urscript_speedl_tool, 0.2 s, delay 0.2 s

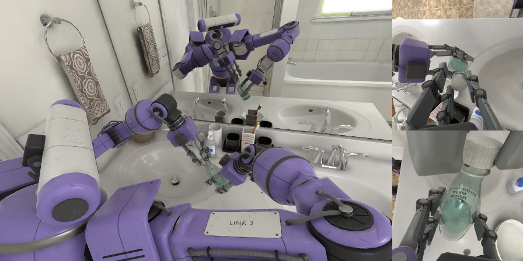R 29 645 510, -48 81 33, 50 -6 87, 61. L -25 530 519, 45 87 -19, -89 46 -3, 31. Camera 748, -6 60 80, 100 9 0

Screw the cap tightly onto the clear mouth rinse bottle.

speedl(in_tool([0.000, 0.000, 0.000, 0.00, 0.00, 0.00]), a=5) # right
rq_move(157) # right
speedl(in_tool([-0.006, 0.025, 0.002, 0.01, 0.00, 2.06]), a=5) # left
rq_move(255) # left
